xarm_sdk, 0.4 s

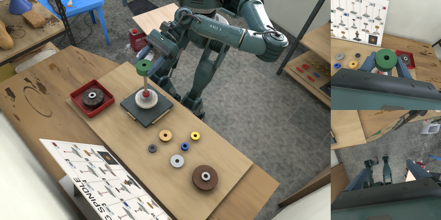R 369 -194 260, 0 0 -100, 0 -100 0, 110. L 563 165 245, 86 -8 -50, -10 -100 0, 55. Base. Camera 975 597 857, -44 -35 -83, -66 75 3
right.set_servo_cartesian([368.5, -194.0, 260.5, -180.0, 0.0, 0.0])
right.set_gripper_position(850)
left.set_servo_cartesian([563.3, 164.9, 244.9, 179.9, -59.7, -5.6])
left.set_gripper_position(425)
base.move(0.0, 0.0, 0.0)

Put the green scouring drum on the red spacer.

left.set_servo_cartesian([562.7, 165.6, 234.8, 180.0, -59.7, -5.6])
left.set_gripper_position(351)
base.move(0.2, 0.2, 0.0)
